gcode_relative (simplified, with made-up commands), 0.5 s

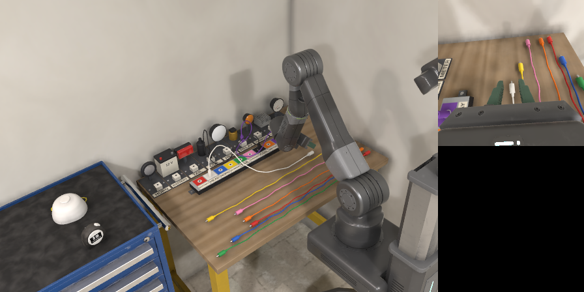R 516 -236 66, -1 -72 -70, -100 1 1, 32. Base. Camera -547 873 1205, 68 -42 -59, -58 -81 -9

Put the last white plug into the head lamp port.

G91 G1 X-0.7 Y-3.1 Z-11.7 A-0.9 B-0.1 C1.8 S32.3
